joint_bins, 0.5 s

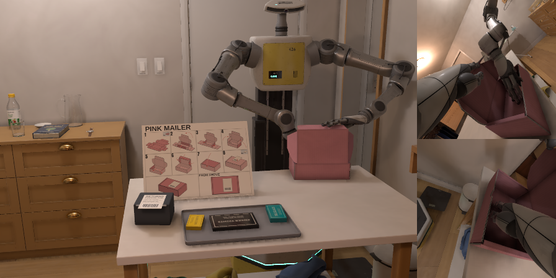R joints 64 38 -95 105 54 -45 21, 537 -31 17, -7 -23 -97, 32 92 -24, 39, tips 30 105 101, 29 155 105, 4 166 109, -19 153 109. L joints 43 67 -79 111 22 8 21, 577 152 141, 37 -41 -83, -17 85 -49, 41, tips 30 -104 101, 29 -154 105, 5 -169 105, -19 -157 105. Torso joints 804. Base. Camera 2360 -526 633, -97 6 -25, 6 100 -2

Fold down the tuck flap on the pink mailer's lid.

128 128 128 128 128 128 128 61 128 128 128 128 128 128 128 127 128 128 128 128 116 117 143 114 110 127 102 60 128 128 128 128 127 127 128 130 130 128 128 129 128 128 128 128
